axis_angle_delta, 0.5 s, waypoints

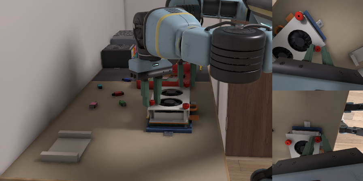R 420 -13 81, 0 0 -100, -98 -17 0, 26. L 534 146 80, 0 0 -100, 84 55 0, 26. Base. Camera 537 1070 409, 4 -95 -31, -100 -3 -4

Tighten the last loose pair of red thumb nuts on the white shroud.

right position: 0.0 0.0 0.1; rotation: 0.00 0.00 1.00 63.5
left position: 0.1 0.0 0.1; rotation: 0.00 0.00 1.00 63.1
base: 0.0 0.0 0.0
